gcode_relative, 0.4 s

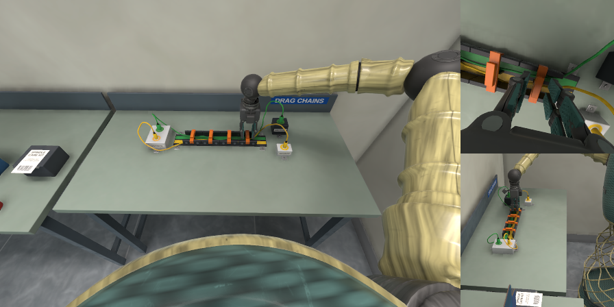R 755 -180 58, 0 0 -100, -15 -99 0, 36. Base. Head -8 50. Camera 127 -11 667, 64 -9 -76, -14 -99 0

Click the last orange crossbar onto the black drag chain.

G91 G1 X-2.2 Y0.4 Z32.2 A0.0 B0.1 C0.0 S47.4
